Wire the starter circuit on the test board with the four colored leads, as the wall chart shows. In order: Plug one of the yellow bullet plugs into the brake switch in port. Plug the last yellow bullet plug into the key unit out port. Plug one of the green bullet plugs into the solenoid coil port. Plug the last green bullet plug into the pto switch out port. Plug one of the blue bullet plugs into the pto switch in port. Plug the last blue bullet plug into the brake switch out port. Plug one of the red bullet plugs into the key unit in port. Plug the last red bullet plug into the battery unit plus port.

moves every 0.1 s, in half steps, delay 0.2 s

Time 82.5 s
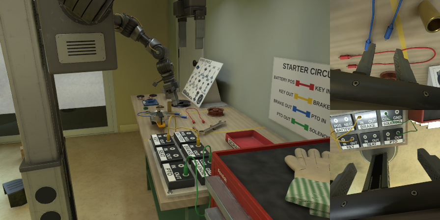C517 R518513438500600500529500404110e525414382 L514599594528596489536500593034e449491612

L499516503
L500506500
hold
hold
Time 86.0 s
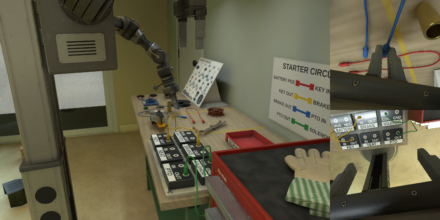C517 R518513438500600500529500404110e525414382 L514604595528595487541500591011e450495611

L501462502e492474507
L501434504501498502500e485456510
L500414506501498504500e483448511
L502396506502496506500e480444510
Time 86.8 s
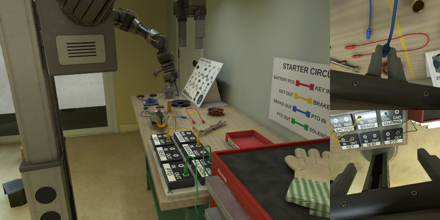C517 R518513438500600500529500404110e525414381 L515582596526596489539500592011e445482614

L502388484506476521500
L502394478506472526500
L504398473505468528500e561432470
L504408466505466528500e568420459
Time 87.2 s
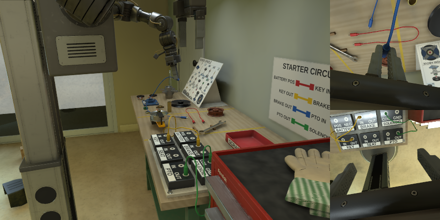C517 R518513438500600500529500404110e525415381 L515561595518598495527500596011e447470613

L504412462502466527500e567410450
L502420456502468527500e564410443
L503426454499468526500e560418438
L503434447498466527500e555430438
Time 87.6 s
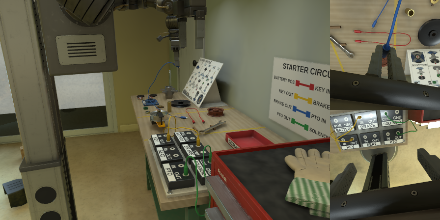C517 R518513438500600500529500404110e525414381 L515542589500600500505500600011e459455606

L504438443497466525500e553438437
L504448438494466524500e548450441
L502456435494466524500e542458443
L503462430492466523500e540468448
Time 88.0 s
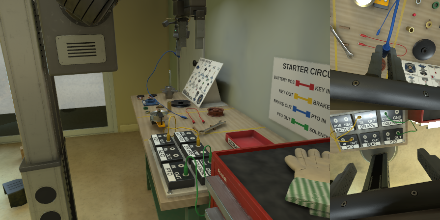C517 R518513438500600500529500404110e525414381 L516529579484599497483500598011e470441594

L503466426492466523500e535474452
L504474423491466521500e529488465
L502480418488466520500e524504480
L503486415488464518500e518514491
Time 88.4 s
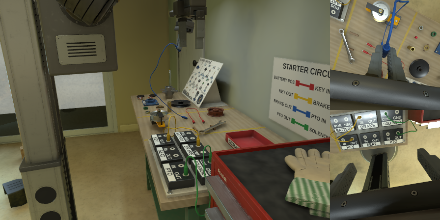C517 R518513438500600500529500404110e525414381 L516521566471595488460500592011e477434584

L503492413487464516500e512514498
L503500409487464516500e510526509
L504504404484464515500e509542522
L503512402484462515500e508558531
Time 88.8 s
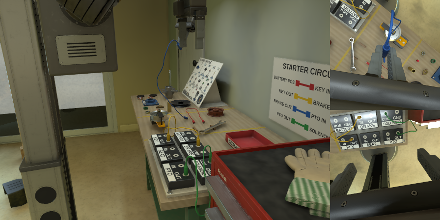C517 R518513438500600500529500404110e525414381 L517518549464589473440500580011e481435580

L505516402484462513500e506576538
L505522402485462510500
L504526400484462508500
L503532398483460507500
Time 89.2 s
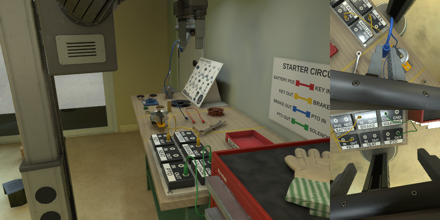C517 R518513437500600500529500404110e525414381 L517520530464582456422499563011e483445585

L502536394483460507500
L502540396484460504500
L502544396484460504500
L503550398484460502500e510582503
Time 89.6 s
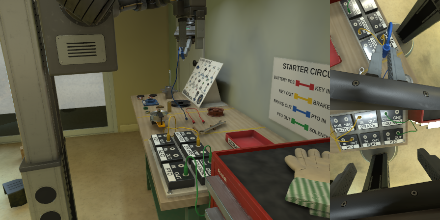C517 R518513438500600500529500404110e525414381 L518525510472575440409499541011e485462591

L502552400486462501500
L501556403487462499500
L501558403487462499500
L499562404487460499500
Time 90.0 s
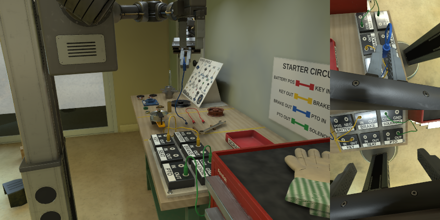C517 R518513438500600500529500404110e525414381 L518535491487568428401499517011e487478590

L498564406489460498500
L498566411490460497500
L497568415490460497500e513602446
L496572418492458495500e507610440
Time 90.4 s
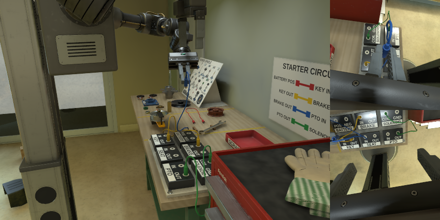C517 R518513438500600500529500404110e525414381 L518546472506562422400499491011e491496584

L494576419492458495500
L492578424494458496500
L493574432494460496500
L494550457499472496500
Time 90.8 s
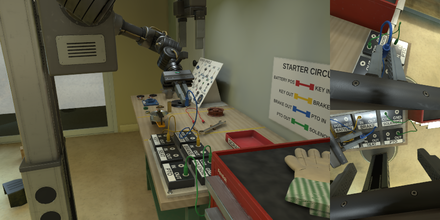C517 R518513438500600500529500404110e525414381 L517560455528557423406499465011e493517573

L496524484
hold
hold
hold
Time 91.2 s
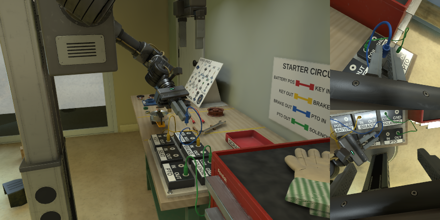C517 R518513437500600500529500404110e525414381 L516570446543554428414500448011e487535563

hold
L496512491500494500500
L495522482499488498500
L495530476497484499500
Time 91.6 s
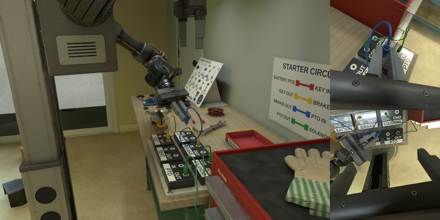C517 R518513438500600500529500404110e525414381 L516570446543555428414500448011e487535563

L495534476497482497500e460560464
L493544471497476497500e446574448
L491556465499472498500
L486566465499470498500
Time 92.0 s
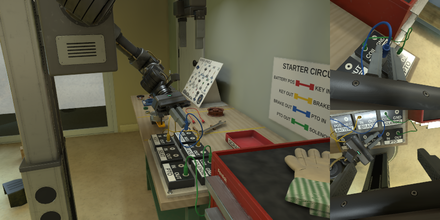C517 R518513438500600500529500404110e525414381 L515575442550553432420500441011e482544557

L482570466499474498500
L482564475499480498500
L483554485499488498500
L486540492e478516476
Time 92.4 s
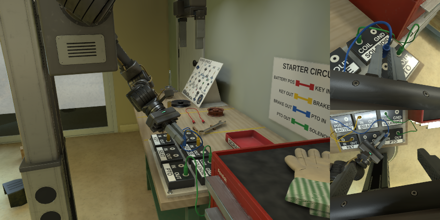C517 R518513438500600500529500404110e525414381 L512587435562552441431500427011e469560544

L492526497500498500500e491506488
L497514499
hold
hold
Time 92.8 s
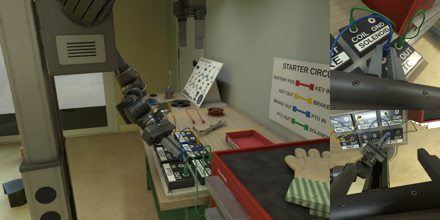C517 R518513438500600500529500404110e525414381 L510595433566552445436500424011e463564538

hold
hold
L500504500
L499510498
L499514498
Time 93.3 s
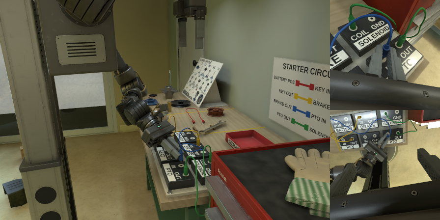C517 R518513438500600500529500404110e525414381 L510596433565552445436500424011e463564538

L499514498
L500514500
L500512500
L500510500
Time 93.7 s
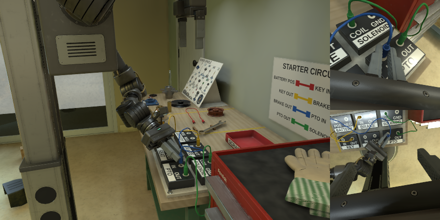C517 R518513438500600500529500404110e525414381 L510599433565552445436500424011e462564537

hold
hold
hold
L498514501
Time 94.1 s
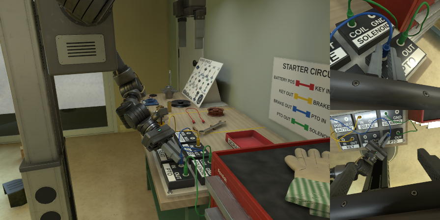C517 R518513438500600500529500404110e525414381 L510600433566551445436500423011e461565537

L498520501
L498526501
L498528501
hold
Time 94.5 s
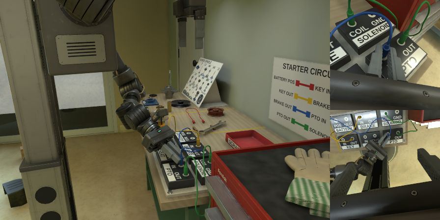C517 R518513438500600500529500404110e525414381 L510600433566550444436500423011e461565537

L498520501
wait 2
L498512501
L498504501
L498500501e508496499
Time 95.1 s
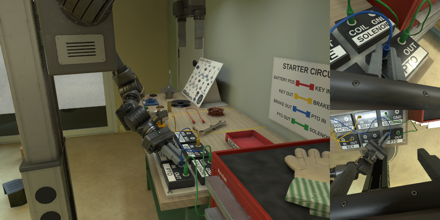C517 R518513438500600500529500404110e525414381 L510601433567549444436500423011e460565537

L498498501503500503500e510496498
hold
hold
hold
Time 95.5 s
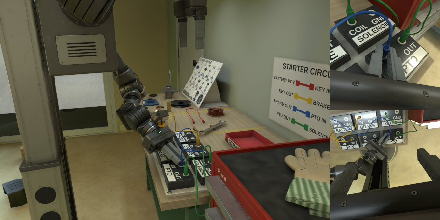C517 R518513437500600500529500404110e525414381 L510601433566551445436500423011e461565537

L498498501500500500523
hold
hold
hold
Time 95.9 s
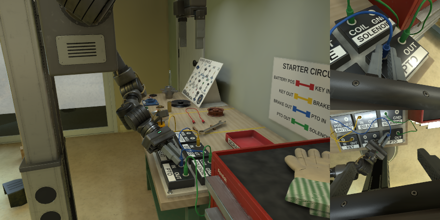C517 R518513438500600500529500404110e525414381 L510601433566552445436500423013e462565537

hold
hold
L495494504
L485484512
L473466525
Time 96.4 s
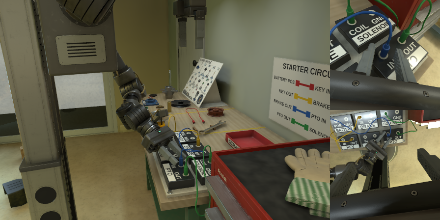C517 R518513438500600500529500404110e525414381 L510601433566552445436500423034e462565537

L465444537500504500500
L467426547501510502500e510480558
L480412553503516503500e539456579
L495414560505522507500e577418599
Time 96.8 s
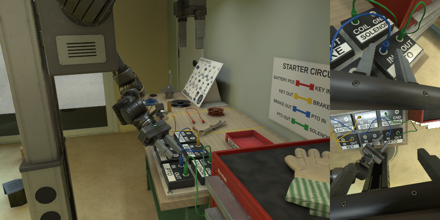C517 R518513437500600500529500404110e525414381 L505595437565552445435500424034e460565542

L511424567507526508500e614370612
L520440578510528509500e637322610
L525458593516530513500e629292596
L528476605521530515500e598292580
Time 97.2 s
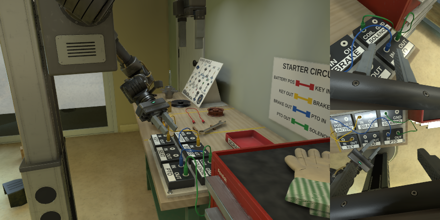C517 R518513438500600500529500404110e525414381 L503579448556555438426500433034e473550559

L528494611526530518500e559316563
L528506611529528519500
L530516611531528518500
L531524606532526516500
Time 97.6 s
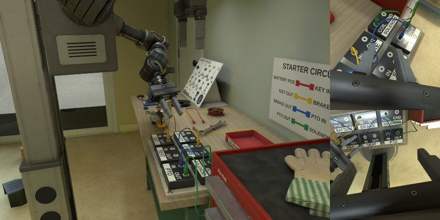C517 R518513438500600500529500404110e525414381 L509573467538567436414501449034e492514576

L528530601534524515500
L528532594536522514500e518432495
L525534587535522512500e522446481
L523536581537520511500e527454475
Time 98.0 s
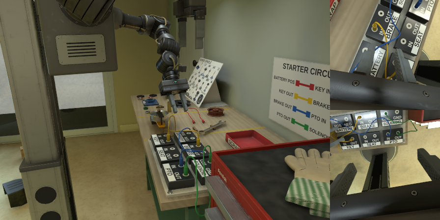C517 R518513438500600500529500404110e525414381 L514577487520582446406501465034e493495582

L520538574536520510500e529468465
L518538568537520507500
L516540563539518506500
L515538556539518506500
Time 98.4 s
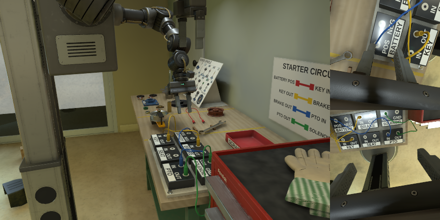C517 R518513438500600500529500404110e525414381 L519583503508593465402500479034e498486578

L514538548538518504500e536504439
L512536542537516503500e531520441
L508536538539516502500e529528437
L508534531537516501500e527532436
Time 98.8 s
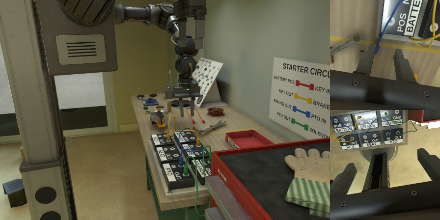C517 R518513438500600500529500404110e525414381 L522591515501599489400500492034e504484568

L508536525532514500500e521540443
L505532519525510499500
L502528512517506500500
L500522506510504498500
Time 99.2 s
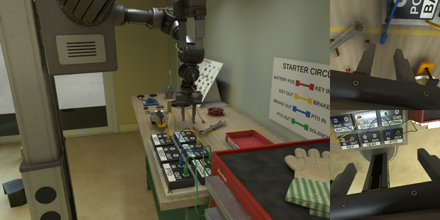C517 R518513438500600500529500404110e525414381 L524598521500599513400500502034e509490556

L499514503
hold
L500500500
hold
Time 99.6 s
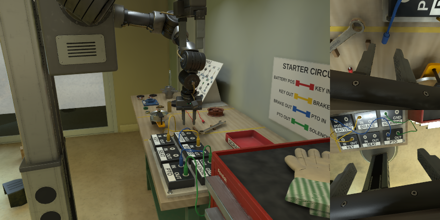C517 R518513438500600500529500404110e525414381 L524603523501598521400500505034e510494552

L500500500500500500490
L500504500504500500500
L501508502513498501500
L503516501522498500500
L503524501526500501500
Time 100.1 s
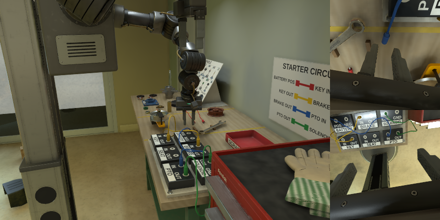C517 R518513438500600500529500404110e525414381 L524603523502597522400500505024e510495551

L502532499523500499500
L502534499519500499500
L498532501512500498500
L498524501
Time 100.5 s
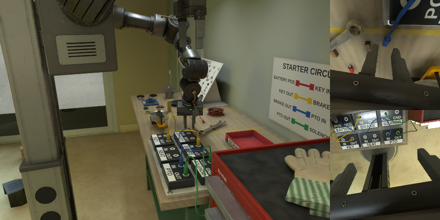C517 R518513437500600500529500404110e525414381 L525607523501593536400499505024e512500539

hold
L500504500
hold
L500500500501500502476
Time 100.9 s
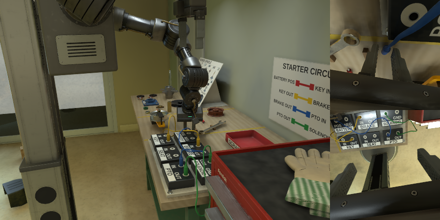C517 R518513438500600500529500404110e525414381 L525612523502591541400500504024e512505534

L500500500
L500500500500500500500
hold
L500498500
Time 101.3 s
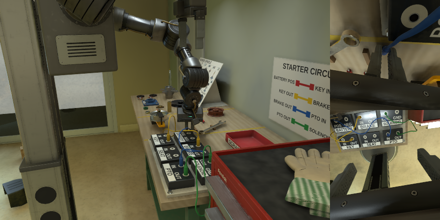C517 R518513438500600500529500404110e525414381 L525612523501591542400499505012e512505534

L500490500496500500500
L500480500490500502500
L500468500479500502500
L500462500473500502500
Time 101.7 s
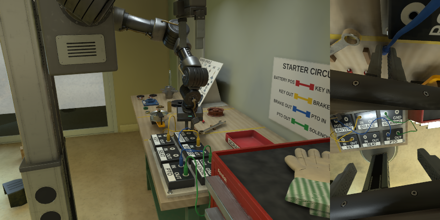C517 R518513437500600500529500404110e525414381 L525611523502592540400500505011e512505535

L499462498470500501500
L499470498475500501500
L499482498
hold
